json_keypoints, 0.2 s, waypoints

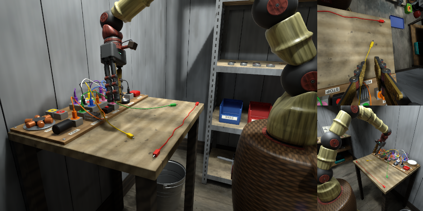R 598 154 114, -27 38 -89, 2 92 39, 25. Base. Camera 191 737 310, 37 -87 -31, -92 -39 0
{"arm": {"points": [630.3, 108.5, 220.0, 597.6, 133.3, 105.1, 598.5, 174.5, 122.4]}, "base": [0.0, 0.0, 0.000]}

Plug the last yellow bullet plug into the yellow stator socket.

{"arm": {"points": [612.8, 123.5, 196.6, 564.7, 150.8, 87.8, 571.5, 191.8, 104.3]}, "base": [0.4, 0.1, 0.000]}
